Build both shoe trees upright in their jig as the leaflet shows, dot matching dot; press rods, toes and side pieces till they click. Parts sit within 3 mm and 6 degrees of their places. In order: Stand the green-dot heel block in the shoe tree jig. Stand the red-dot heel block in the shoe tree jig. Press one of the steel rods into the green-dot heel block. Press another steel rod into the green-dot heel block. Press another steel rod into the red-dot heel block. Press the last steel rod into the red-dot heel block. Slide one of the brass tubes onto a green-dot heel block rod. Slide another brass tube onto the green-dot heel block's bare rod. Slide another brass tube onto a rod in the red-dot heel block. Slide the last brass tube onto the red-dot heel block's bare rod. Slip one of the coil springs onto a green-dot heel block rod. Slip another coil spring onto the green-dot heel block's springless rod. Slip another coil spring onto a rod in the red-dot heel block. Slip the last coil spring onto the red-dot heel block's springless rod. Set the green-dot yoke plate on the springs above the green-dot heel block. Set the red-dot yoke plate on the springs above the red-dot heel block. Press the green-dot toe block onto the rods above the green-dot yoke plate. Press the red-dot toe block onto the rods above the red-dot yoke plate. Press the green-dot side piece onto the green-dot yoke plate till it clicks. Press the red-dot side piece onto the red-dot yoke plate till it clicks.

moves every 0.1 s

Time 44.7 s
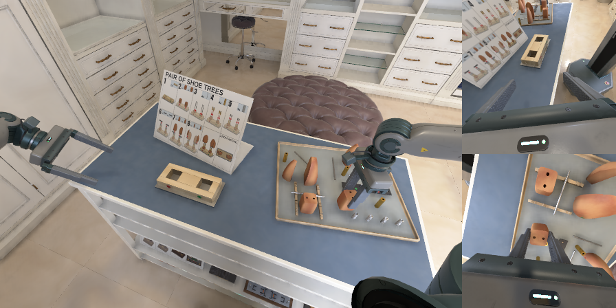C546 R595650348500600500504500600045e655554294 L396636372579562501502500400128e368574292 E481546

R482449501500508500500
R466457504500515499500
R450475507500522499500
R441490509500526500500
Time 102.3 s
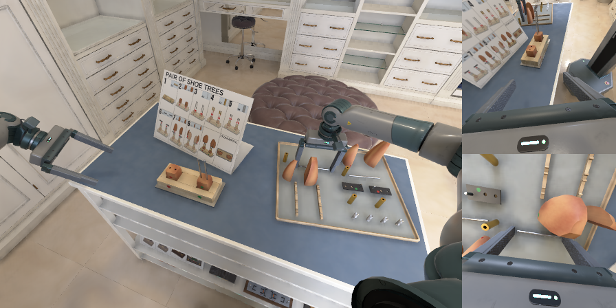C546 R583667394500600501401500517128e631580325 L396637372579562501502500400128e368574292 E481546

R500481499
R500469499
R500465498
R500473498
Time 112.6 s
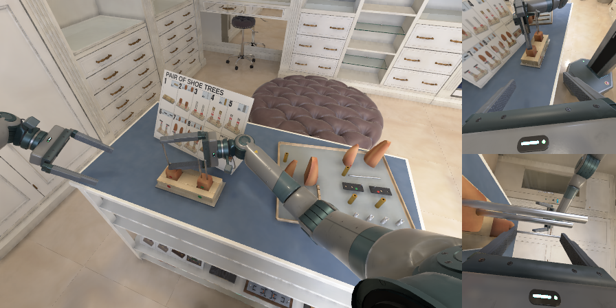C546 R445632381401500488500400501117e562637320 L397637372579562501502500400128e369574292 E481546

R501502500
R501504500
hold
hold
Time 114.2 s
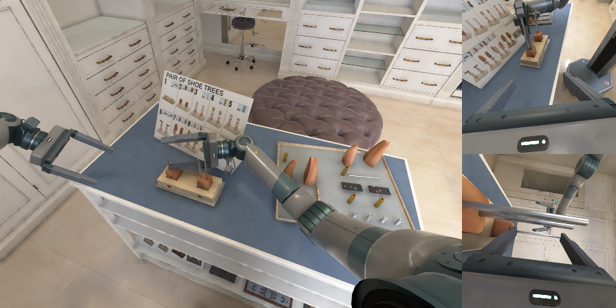C546 R445632382401499488501400500117e561637321 L396636373579562501502500400128e369575294 E481546

R501500501500500499500
hold
hold
hold
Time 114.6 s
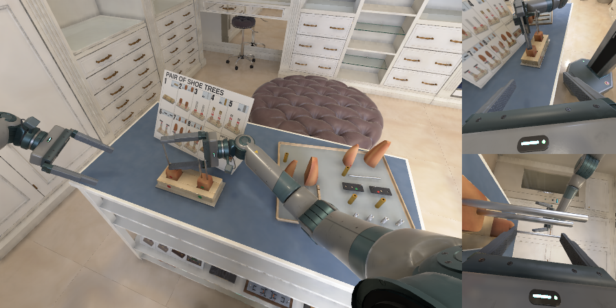C546 R445632381401500488500400501117e562637320 L397637372579562501502500400128e369574292 E481546

hold
R502502499501501499500
R502503500
hold
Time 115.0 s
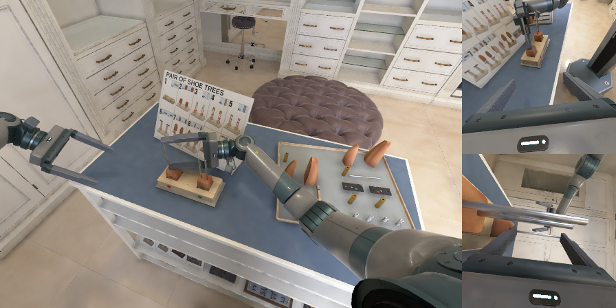C546 R445632381401500488500400500117e562637320 L397637372579562501502500400128e369574292 E481546

R502503500
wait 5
R501504500
R501507500
R501509500
R501511500
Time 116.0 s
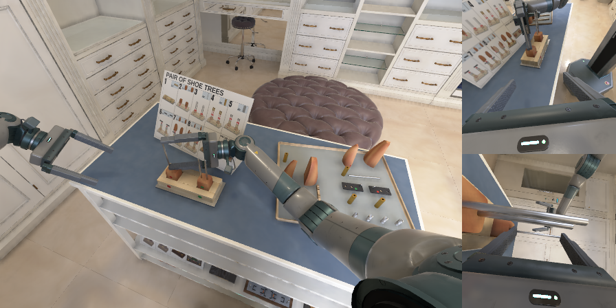C546 R445632381401500488500400500117e562637320 L396637373579562501502500400128e369574293 E481546

R501513501
R501516501
R500500501500500500500
R500501500501500499500
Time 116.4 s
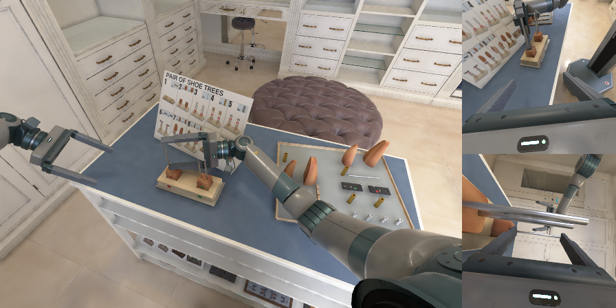C546 R445632382401499488501400500117e561637321 L396637373579562501502500400128e369575294 E481546

hold
hold
hold
hold
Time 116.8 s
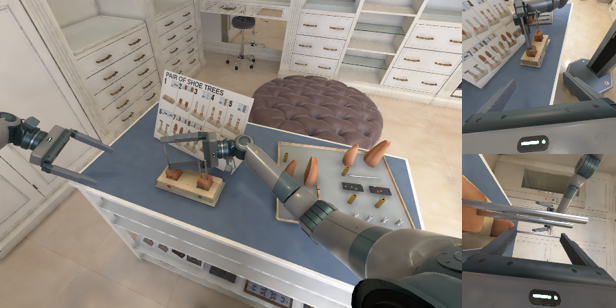C546 R445632381401500488500400500117e562637320 L397637372579562501502500400128e369574292 E481546

R501502500501500499500
R501503500
hold
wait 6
R502505501
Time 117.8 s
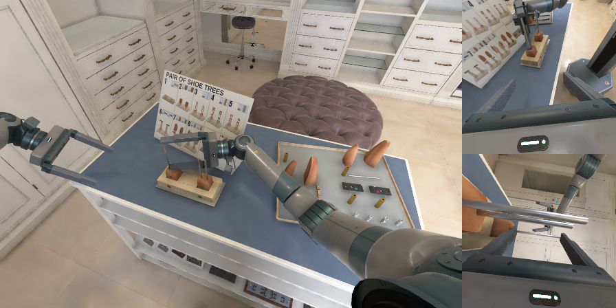C546 R445632381401500488500400500117e562637320 L396637372579562501502500400128e369574292 E481546

R502507501
R502509501
R502511501
R502514501
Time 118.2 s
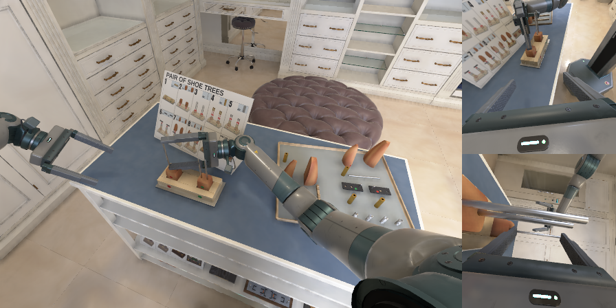C546 R445632381401500488500400500117e562637321 L396637373579562501502500400128e369574293 E481546

R502516501e494503496
R501500501500500500500e499499501
R501500501500501499500
hold
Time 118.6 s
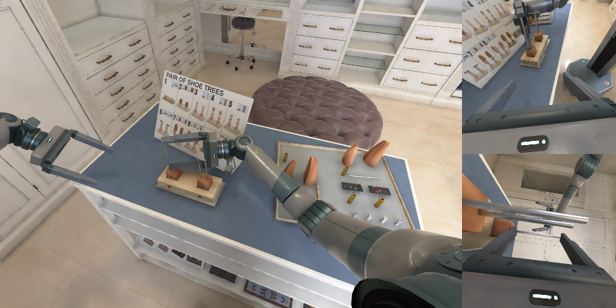C546 R445632382401500488500400501117e562637321 L396637373579562501502500400128e369575293 E481546

hold
hold
hold
R502502500501500498500
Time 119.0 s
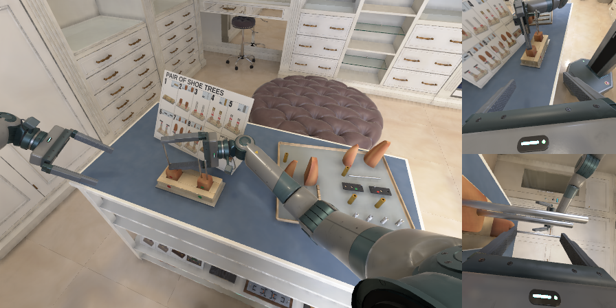C546 R445632381401500488500400501117e562637320 L397637372579562501502500400128e369574292 E481546

R502504500
hold
hold
hold
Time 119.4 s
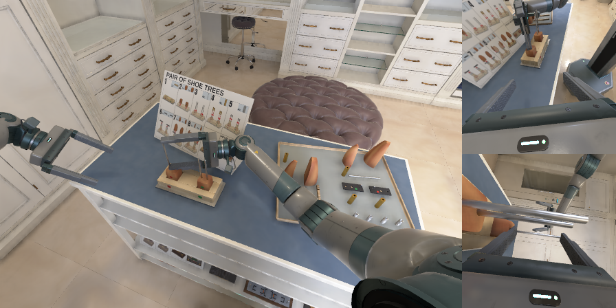C546 R445632381401500488500400500117e562637320 L397637372579562501502500400128e369574292 E481546

R502504501
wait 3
R502505500
R502507500
R502510499
R502512499
R502514500
